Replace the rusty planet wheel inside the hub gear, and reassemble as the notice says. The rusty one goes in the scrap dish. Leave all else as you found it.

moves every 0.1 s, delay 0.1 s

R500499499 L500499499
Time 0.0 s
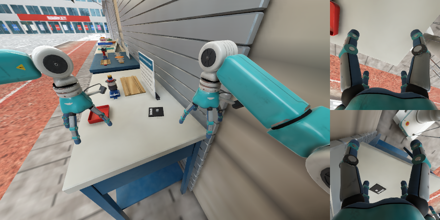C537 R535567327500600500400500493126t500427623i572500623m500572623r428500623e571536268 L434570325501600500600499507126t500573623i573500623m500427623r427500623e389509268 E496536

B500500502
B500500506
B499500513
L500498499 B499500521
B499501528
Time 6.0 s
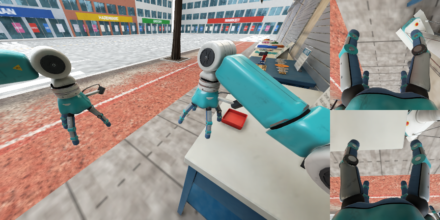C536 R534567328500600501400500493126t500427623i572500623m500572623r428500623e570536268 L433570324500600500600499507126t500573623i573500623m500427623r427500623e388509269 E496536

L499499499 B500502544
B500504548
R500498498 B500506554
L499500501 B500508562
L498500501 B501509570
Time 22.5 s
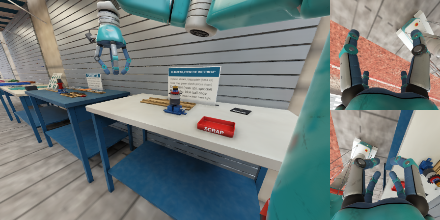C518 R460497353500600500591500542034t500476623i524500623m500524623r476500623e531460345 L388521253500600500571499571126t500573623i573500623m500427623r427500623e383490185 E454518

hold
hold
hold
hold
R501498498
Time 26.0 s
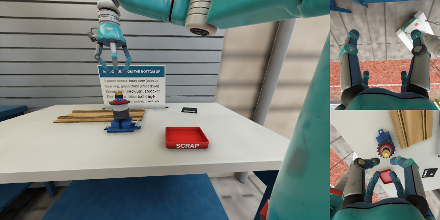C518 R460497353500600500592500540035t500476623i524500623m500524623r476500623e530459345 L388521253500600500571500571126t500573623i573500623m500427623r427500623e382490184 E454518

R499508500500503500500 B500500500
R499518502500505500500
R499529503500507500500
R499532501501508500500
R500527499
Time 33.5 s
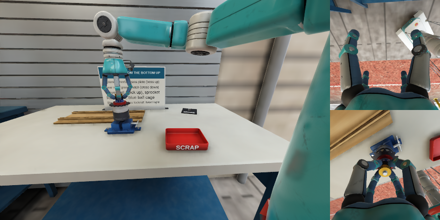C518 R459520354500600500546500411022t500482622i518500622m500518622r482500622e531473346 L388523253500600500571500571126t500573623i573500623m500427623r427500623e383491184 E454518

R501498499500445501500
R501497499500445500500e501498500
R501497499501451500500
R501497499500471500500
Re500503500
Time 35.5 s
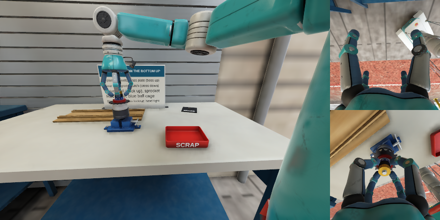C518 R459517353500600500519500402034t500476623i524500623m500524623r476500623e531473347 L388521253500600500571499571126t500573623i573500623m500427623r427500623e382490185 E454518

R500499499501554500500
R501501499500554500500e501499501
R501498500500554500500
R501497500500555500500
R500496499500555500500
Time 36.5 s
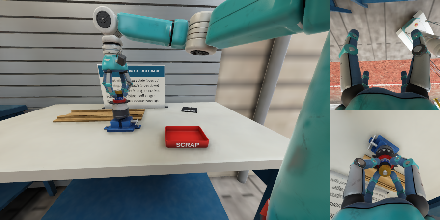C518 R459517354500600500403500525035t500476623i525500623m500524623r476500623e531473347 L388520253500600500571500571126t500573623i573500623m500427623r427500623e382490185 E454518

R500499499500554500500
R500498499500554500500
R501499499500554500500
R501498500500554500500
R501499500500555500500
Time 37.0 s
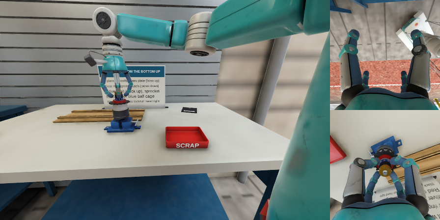C518 R459518353500600500469500595035t500476623i525500623m500524623r476500623e531473346 L388521253500600500571500571126t500573623i573500623m500427623r427500623e382490185 E454518

R501499499500554500500
R501499499500555500500e501499500
R501498499500555500500
R501498499500555500500
R501499499500551500500
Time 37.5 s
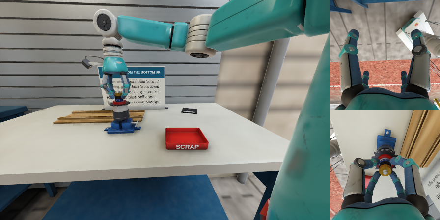C518 R459519353500600500564500577035t500476623i525500623m500524623r476500623e531475347 L388522253500600500571500571126t500573623i573500623m500427623r427500623e382490185 E454518

R500498500500535500500
R501498500500519500500
R501499499501510500500
R501499499501508500500
R501499499500508500500
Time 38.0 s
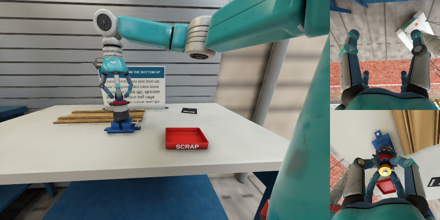C518 R459519353500600501592500539035t500476623i525500623m500524623r476500623e531476346 L388522253500600500571499571126t500573623i573500623m500427623r427500623e382491185 E454518

R501498499500508500500e500498500
R500498499500508500500
R500498500500508500500
R501499500500508500500
R501499499500508500500
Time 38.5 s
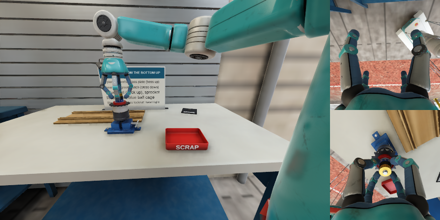C518 R459519354500600500597500524035t500476623i525500623m500524623r476500623e531476346 L388522253500600500571499571126t500573623i573500623m500427623r427500623e383491184 E454518

R500498498500507500500
R497497496501506500500e493522497
R499498499501507500500e488547492
R503501502499507500500e490542492
R504499502
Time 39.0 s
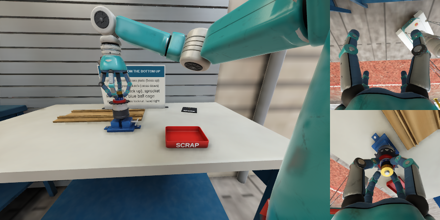C518 R459518353500600500599500511035t500476623i525500623m500524623r476500623e528484345 L388521253500600500571499571126t500573623i573500623m500427623r427500623e383490185 E454518

hold
hold
hold
hold
Rt500504500i494500500m500495500r504500500
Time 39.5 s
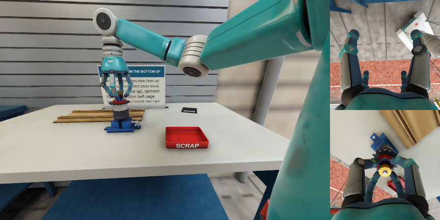C518 R459518353500600500600500509035t500476623i525500623m500524623r476500623e527488344 L388521253500600500571500571126t500573623i573500623m500427623r427500623e382490185 E454518

hold
R501498500500499500500t500504501i494500500m500495500e501494502
R501498500500498500500t500504500i496500499m500495500r504500500e502494502
R501498500500498500500t500501499i496500498m500497499r502500499e502493502
R500499499500495500500t500505497i492500496m500493496r507500497e502492502
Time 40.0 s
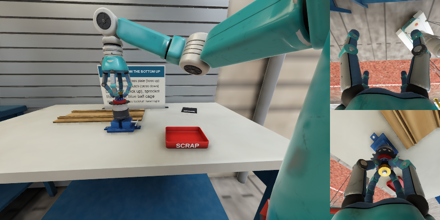C518 R459518354500600500599500511025t500480624i519500624m500519623r480500623e528487344 L388521253500600500571499571126t500573623i573500623m500427623r427500623e382490185 E454518

R500498499500484500500t500506497i490500496m500492496r508500497e503491502
R500498499500471501500t500507497i489500495m500491495r509500496e505487503
R500498499500458501500t500508496i488500494m500489495r510500495
R501497499500449500500i488500495e502490502
R501497499500445500500t500507497
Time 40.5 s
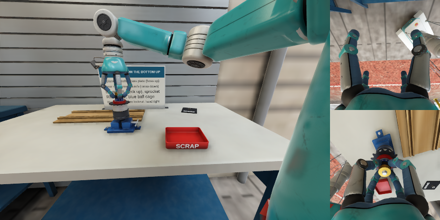C518 R459518354500600500582500557023t500481622i518500623m500518622r482500622e529482346 L388521253500600500571500571126t500573623i573500623m500427623r427500623e382490185 E454518

R501497499500444500500t500508497i487500494m500489495r511500495
R501497499500445501500
R501497499500444501500
R501497499500444500500
R501497499500444500500
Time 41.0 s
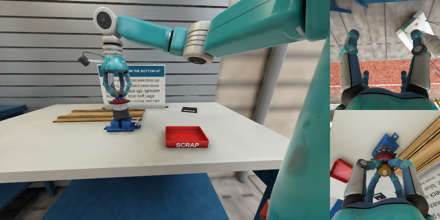C518 R459517354500600500493500600023t500481623i518500623m500518622r482500622e530479346 L388520253500600500571499571126t500573623i573500623m500427623r427500623e382490185 E454518

R501497499500444500500e501495500
R501497499500444500500t500507497i488500495m500490496r509500496
R501497499501444500500
R501497499500444500500
R502497499500444500500
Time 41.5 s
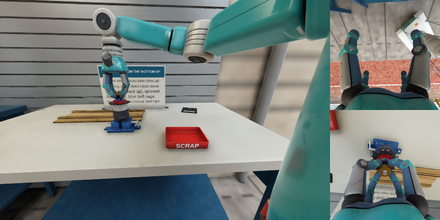C518 R459518354500600500411500546023t500481623i518500623m500518622r482500622e530478346 L388521253500600500571500571126t500573623i573500623m500427623r427500623e382490185 E454518

R502498499500444500500
R501498499500444500500e502496500
R501497500500444500500t500508496i486500493m500487494r511500495
R501497500500444501500t500506497i488500495m500489495r510500496
R501497500500444501500t500507497i487500494m500488494r511500495
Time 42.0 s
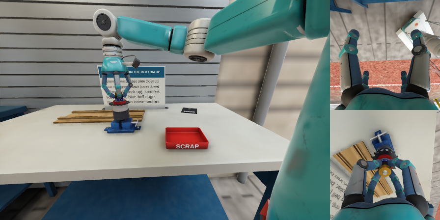C518 R459519354500600500415500447023t500482622i518500623m500518623r482500622e530477346 L388522253500600500571499571126t500573623i573500623m500427623r427500623e383490185 E454518

R501497500500444500500t500508496i485500493m500486493r512500494
R501497499501444500500t500509495i484500491m500484492r514500493
R501497499501443501500t500510495i483500491r515500492
R501497500500444501500t500508496i486500493m500487493r512500494e501495501
R501497500500444500500t500506498i489500495m500489495r510500496
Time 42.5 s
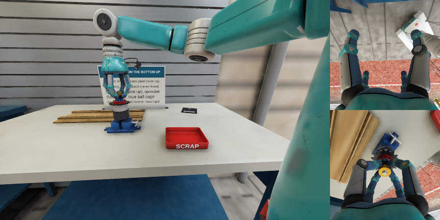C518 R459518353500600500501500400022t500482622i517500622m500518622r482500622e531477346 L388522253500600500571500571126t500573623i573500623m500427623r427500623e383490184 E454518

R501497500501443500500t500506497i488500494r511500495
R501497500500444500500i489500495r510500496
R501497499500445500500t500507497i488500495r511500495
R500497499500444500500t500508496i486500493m500487493r513500493
R501497499500447501500t500507497i488500495m500488495r511500495e502491501
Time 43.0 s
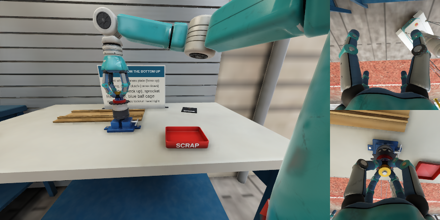C518 R459518354500600500586500449023t500481622i518500623m500518622r481500622e531475346 L388521253500600500571499571126t500573623i573500623m500427623r427500623e382490185 E454518

R501497499500466501500t500506497i489500495m500489495r510500495
hold
R501497499500498500500t500508496i487500493m500488494r512500494
Rt500509496i485500492m500486493r514500493
Rt500507497i488500494m500489495r511500495
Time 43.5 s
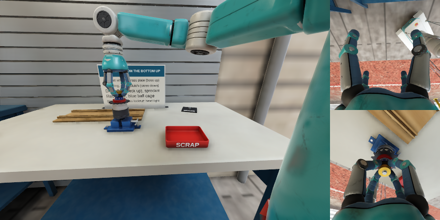C518 R459517354500600500599500487022t500481622i518500623m500517622r482500622e531473347 L388520253500600500571499571126t500573623i573500623m500427623r427500623e382490185 E454518

Rt500502499i496500499m500496499r504500499
R500497499500501500500t500499500i501500500m500501500r499500500
R500497499500502500500t500498500i502500500m500502500r498500500
R501498499500507500500t500497500i503500500m500503500r497500500
R501499499500526500500t500497500r497500500
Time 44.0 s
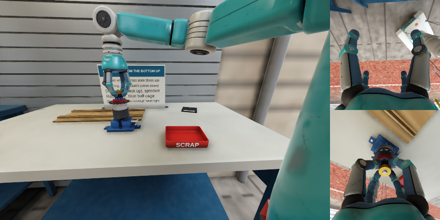C518 R459517354500600500599500485027t500479623i520500623m500520623r480500622e531473347 L388520253500600500571500571126t500573623i573500623m500427623r427500623e382490185 E454518

R501499500500545500500t500498500r498500500
R501499500500554500500i503500500m500503500
R501499499500556500500t500499500i503500500m500503500r499500500e500499500
R501499499500557500500r498500501
R501499499500557500500m500502500
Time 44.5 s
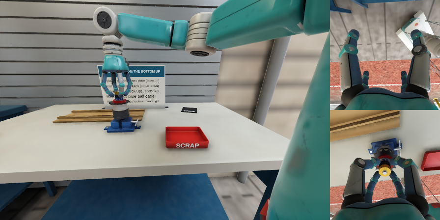C518 R459518354500600500553500415033t500477623i523500623m500523623r477500622e531474347 L388521253500600500571500571126t500573623i573500623m500427623r427500623e382491185 E454518

R501500499500556499500
R500498500500557500500e499499500
R500498500500556500500
R501498499500557500500
R501498499500556500500
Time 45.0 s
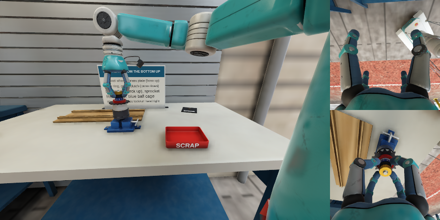C518 R459517354500600500453500412034t500476623i524500623m500524623r476500623e531474347 L388521253500600500571499571126t500573623i573500623m500427623r427500623e382490185 E454518

R501499499500556500500
R501499499500557500500e500499500
R501498499500557500500
R501497500500557500500
R501499500500557500500
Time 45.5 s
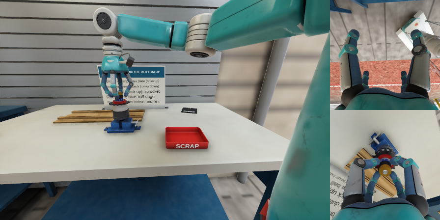C518 R459518354500600500400500497035t500476623i524500623m500524623r476500623e531474347 L388521253500600500571500571126t500573623i573500623m500427623r427500623e382490185 E454518

R500499500500556500500e500499500
R500498499500556500500
R501497499500557500500
R501498499500556500500
R501499499500556500500
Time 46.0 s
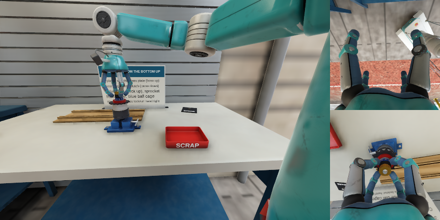C518 R459517354500600500447500585035t500476623i524500623m500524623r476500623e531474346 L388521253500600500571499571126t500573623i573500623m500427623r427500623e382490185 E454518

R501499499500557500500
R501499499500557500500e501500500
R500499499500556500500
R500498499500556500500
R501499499500557500500
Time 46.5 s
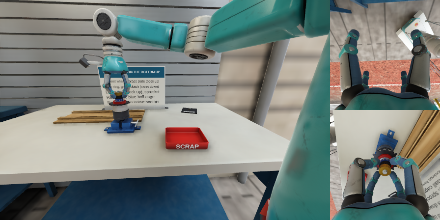C518 R459518354500600500546500589035t500476623i524500623m500524623r476500623e530476346 L388522253500600500571500571126t500573623i573500623m500427623r427500623e382490185 E454518

R501498500500557500500e501499501
R501499500500553500500
R501498500500534500500
hold
R501499499501502500500
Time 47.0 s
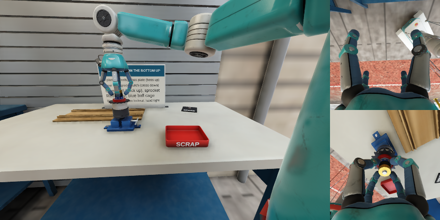C518 R459516354500600500596500528035t500476623i524500623m500524623r476500623e531474347 L388520253500600500571499571126t500573623i573500623m500427623r427500623e382489185 E454518

hold
R500499499500500500500
Rt500503500i496500500m500497500r504500500
Ri495500500m500496500r505500500
Rt500504501i495500500r505500500
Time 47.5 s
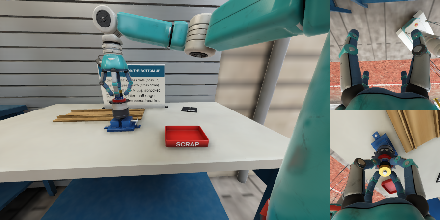C518 R459517354500600500596500526032t500478623i523500623m500523623r477500623e531474346 L388520253500600500571500571126t500573623i573500623m500427623r427500623e382490185 E454518

R501498499500499500500t500504501i495500500m500496501r505500500
R501498499500498500500t500504500m500496500
R501498500500497500500t500503498i493500497m500494498r507500497
R501499500500495500500t500507496i486500493m500488494r514500493
R501499499500484500500t500511494i482500490m500484491r518500490
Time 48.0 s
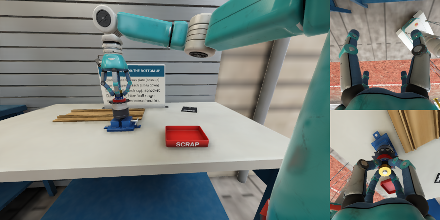C518 R459516354500600500595500530025t500481623i519500623m500519623r481500624e531474347 L388520253500600500571499571126t500573623i573500623m500427623r427500623e382490185 E454518

R501498499500471500500t500507496i488500494m500491495r512500494
R501498499500459500500i488500494m500491496r512500494
R501497499500450501500t500508496i486500493m500489495r514500493
R501497499500447501500t500509496i484500492m500487494r516500492
R501497499500445500500t500510495i483500491m500486493r517500491e500495500
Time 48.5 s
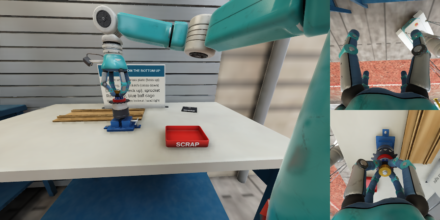C518 R459517354500600500556500583023t500482622i518500623m500518622r482500623e531475346 L388520253500600500571499571126t500573623i573500623m500427623r427500623e382490185 E454518

R501497499500445500500
R501497499500445501500
R501497499500445501500
R501497499500446500500
R501497499500445500500
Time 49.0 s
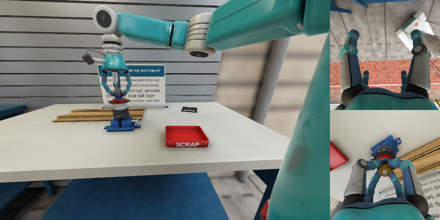C518 R459517354500600500460500592022t500482622i518500623m500518622r482500622e531474346 L388520253500600500571500571126t500573623i573500623m500427623r427500623e382490185 E454518

R501497499500445500500
R501497499500445501500e501497500
R501497499500446501500
R501497499501446500500
R501497499501445500500
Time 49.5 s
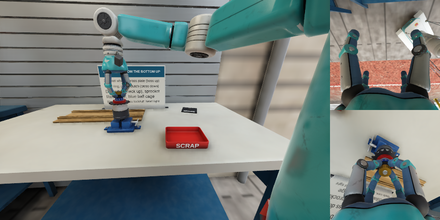C518 R459518354500600500401500515022t500482622i518500623m500518622r482500622e531475346 L388521253500600500571500571126t500573623i573500623m500427623r427500623e382490185 E454518

R501497499500445500500
R501497499500445500500
R501497499500445500500
R501497499500445500500t500505498i488499495m500492497r512499495e501497500
R501497499500445501500i488499495r512499495
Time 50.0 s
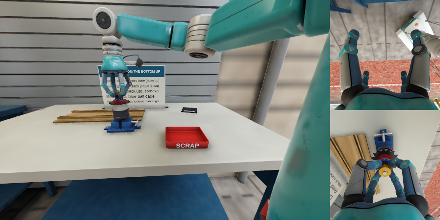C518 R459518354500600500434500425022t500482622i518500622m500518622r482500622e531475346 L388521253500600500571499571126t500573623i573500623m500427623r427500623e383490185 E454518

R501497499500446501500i488499494r512499494
R501497500500445500500i488499494m500491496r512499494
R501497500500445500500
R501497499500445500500e501497500
R501497499501445501500
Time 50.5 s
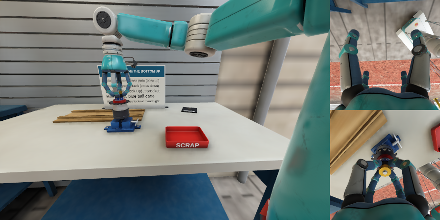C518 R459517354500600500528499404023t500482622i518500623m500518622r482500623e531474346 L388521253500600500571499571126t500573623i573500623m500427623r427500623e382490185 E454518

R501497499501446501500
R501497500500446500500
R501497500500445500500
R501497499500452500500t500506497i487499493r513499493
R501497499500472500500t500508497i485499493m500489495r515499493
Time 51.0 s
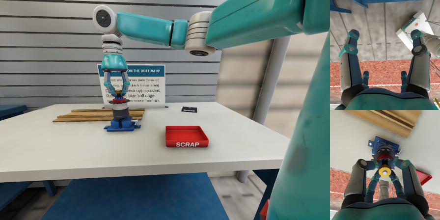C518 R459516354500600500596500472023t500482622i518500623m500518622r482500623e531473347 L388520253500600500571499571126t500573623i573500623m500427623r427500623e382490185 E454518

Rt500506497i487499494m500491496r513499493
Rt500508497i486499493m500489495r515499493
Rt500509496i484499492m500487494r517499492
Rt500507496i487499493m500490495r513499493
Rt500502499i495500498m500497499r505500498
R501498499500501500500t500499500i501500500m500501500r499500500
R500498499500502500500t500498500i502500500m500502500r498500500
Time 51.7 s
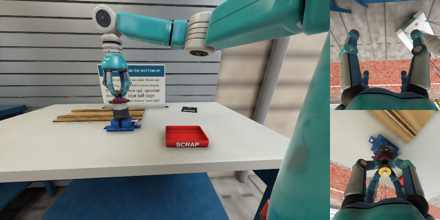C518 R459516354500600500599500487024t500481622i518500623m500518622r481500623e531473346 L388520253500600500571500571126t500573623i573500623m500427623r427500623e382490185 E454518

R500498499500507500500t500497500i503500500m500503500r497500500e501495500
R501499500500526500500t500497500i503500500m500503500r497500500
R501499500500545500500t500498500
R501498499500554500500t500499500i502500500m500502500r498500500
R501499499500556500500t500499500i502500500m500502500r498500500
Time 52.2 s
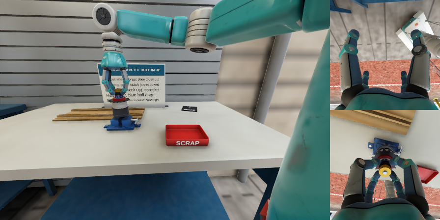C518 R459515354500600500582500443031t500478622i522500623m500522623r478500623e531471347 L388519253500600500571500571126t500573623i573500623m500427623r427500623e382489185 E454518

R500499499500557500500i502500500
R500499499500557500500t500498500
R501498499500557499500r499500500
R501498499500557499500e500499499
R501499499500556500500
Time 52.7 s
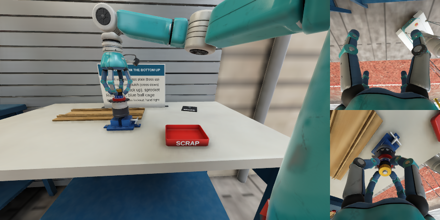C518 R459515354500600500492500400035t500476622i524500623m500524623r476500623e531473347 L388519253500600500571500571126t500573623i573500623m500427623r427500623e382489185 E454518

R501499499500557500500
R501501500500556499500
R500498500500557500500e500498501
R501498499500556500500
R501497499500557500500
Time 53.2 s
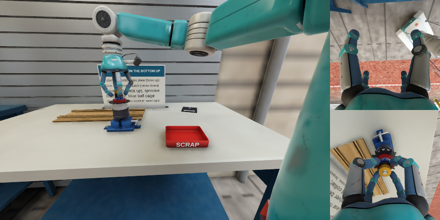C518 R459516354500600500410500457035t500475622i524500623m500524623r476500623e531472346 L388520253501600500571499571126t500573623i573500623m500427623r427500623e382489185 E454518

R500496500500557500500
R501499499500556500500
R501499499500556500500
R501499499500556500500e500499500
R501498499500557500500
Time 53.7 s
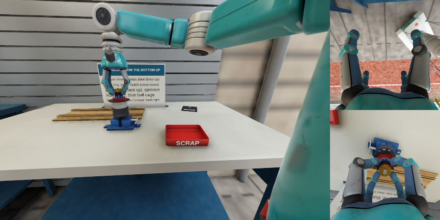C518 R459515354500600500417500556035t500475622i524500623m500524623r476500623e531473347 L388519253500600500571499571126t500573623i573500623m500427623r427500623e382489185 E454518

R500498499500557500500
R501500500500557500500
R501499500500556500500e500500500
R501498500500557500500
R501498499500556500500
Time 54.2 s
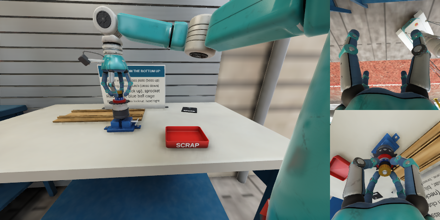C518 R459517354500600500507500600035t500475622i524500623m500524623r476500623e531475346 L388521253500600500571500571126t500573623i573500623m500427623r427500623e382490185 E454518

R501499499500557500500
R500498499500553500500e500500500
R501499499500534500500
R501498499
R501498499500502500500
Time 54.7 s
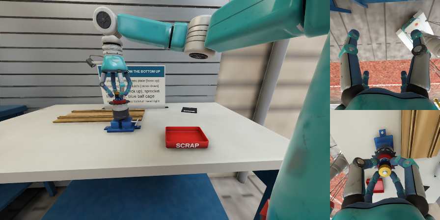C518 R459517354500600500578500563035t500475622i524500623m500524623r476500623e531475346 L388521253500600500571499571126t500573623i573500623m500427623r427500623e382490185 E454518

hold
Rt500503500i496500500m500497500r504500500
Rm500496500r505500500
R500499500t500503500i495500500
R500499500500499500500t500503501i495500500m500496500r505500500
R501498500500498500500t500503501m500496500
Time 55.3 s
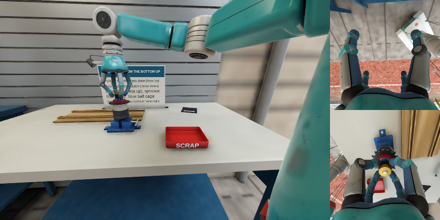C518 R459517354500600500578500563029t500478622i521500623m500521623r479500623e530476346 L388521253500600500571499571126t500573623i573500623m500427623r427500623e382490185 E454518

R501498499500497500500t500504500r500500499
R501499499500495500500t500502499i495500498m500496499r506500498
R501499499500484500500t500506496i488500494m500490495r513500494
R501498499500471500500t500507496i486500493m500488494r514500494
R500498499500460501500i487500494
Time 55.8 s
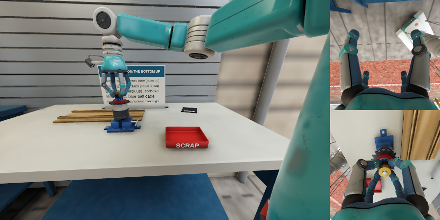C518 R459517354500600500569500572024t500481623i518500623m500518623r481500623e530476346 L388521253500600500571500571126t500573623i573500623m500427623r427500623e382490185 E454518

R500498499500453501500t500507497i487500494m500489495
R501497499500449500500i488500494m500490495e501497500
R501497499500447500500
R501497499500447500500
R501496499500448501500
